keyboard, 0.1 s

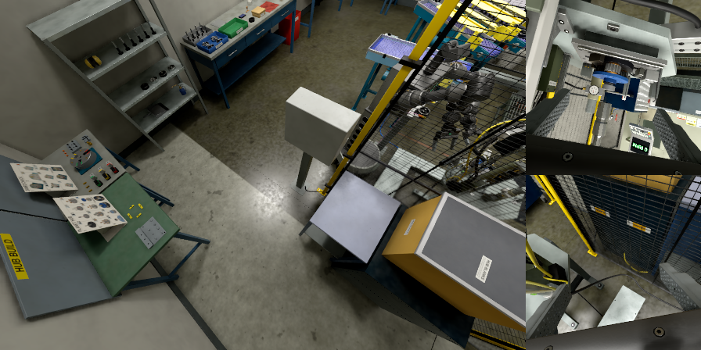R 1164 1142 696, 3 71 -70, -100 -1 -5, 110. L 1640 1356 856, 22 42 -88, 97 0 24, 104. Base. Camera 2245, -8 90 43, 100 9 0

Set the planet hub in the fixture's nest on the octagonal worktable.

L> a1 r1 w4
